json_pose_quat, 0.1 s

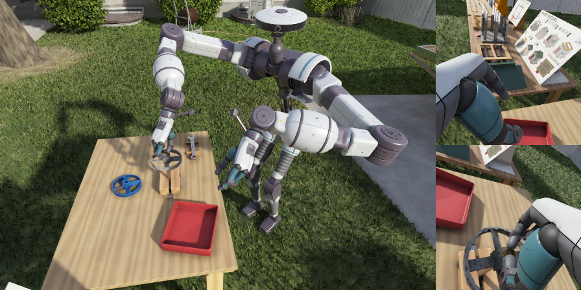R 785 3 1062, 0 -1 -100, 92 40 0, 3, tips 24 40 133, 27 73 135, 9 54 82. L 758 360 1166, 55 -34 -77, -52 -86 1, 34, tips 21 -20 153, 22 -95 154, 8 -54 93. Base. Camera 1174 859 1786, -51 -63 -59, -78 62 1
{"right": {"position": [0.785, 0.003, 1.062], "rotation": [0.005, 0.549, 0.836, -0.003], "gripper": 0.003, "thumb": [0.024, 0.040, 0.133], "index": [0.027, 0.073, 0.135], "middle": [0.009, 0.054, 0.082]}, "left": {"position": [0.758, 0.360, 1.166], "rotation": [0.095, 0.906, -0.251, 0.328], "gripper": 0.034, "thumb": [0.021, -0.020, 0.153], "index": [0.022, -0.095, 0.154], "middle": [0.008, -0.054, 0.093]}, "base": [0.000, 0.000, 0.000]}

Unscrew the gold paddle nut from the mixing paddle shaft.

{"right": {"position": [0.787, 0.003, 1.062], "rotation": [0.003, 0.431, 0.902, 0.001], "gripper": 0.000, "thumb": [0.025, 0.050, 0.129], "index": [0.029, 0.064, 0.131], "middle": [0.009, 0.054, 0.080]}, "left": {"position": [0.758, 0.361, 1.168], "rotation": [0.095, 0.906, -0.250, 0.329], "thumb": [0.022, -0.020, 0.153], "middle": [0.008, -0.054, 0.094]}}
